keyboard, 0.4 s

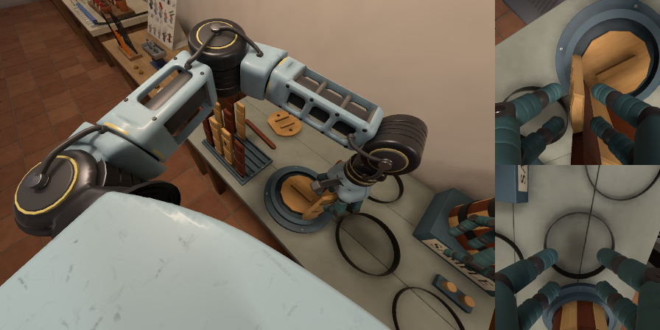R 453 387 25, 0 100 0, -63 0 -77, 35, tips 19 -26 131, 19 26 131, -19 26 131, -19 -26 131. L 214 414 146, 1 100 -1, -22 1 98, 26, tips 18 21 131, 19 -21 131, -19 -21 131, -19 21 131. Base. Head 32 59. Camera 628, 0 86 51, 100 0 0

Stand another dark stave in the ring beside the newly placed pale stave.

L> a51 r23 w27 e10
